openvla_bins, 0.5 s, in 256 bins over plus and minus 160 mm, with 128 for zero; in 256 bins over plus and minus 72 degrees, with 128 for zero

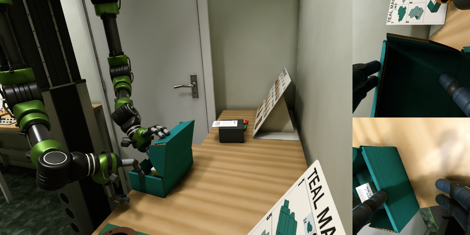R -138 214 664, 55 63 55, -55 77 -33, 67, tips 0 -43 145, 12 41 147, -12 41 146. L -41 103 681, 71 20 -68, -1 96 28, 82, tips 0 48 145, 12 -49 146, -12 -52 146. Base. Camera 1247, -13 -94 -31

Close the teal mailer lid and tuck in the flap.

128 128 128 128 128 128 106 128 129 128 128 128 128 128 128 128 104 102 129 124 105 181 197 128 132 128 128 122 128 128 122 128 128 128 128
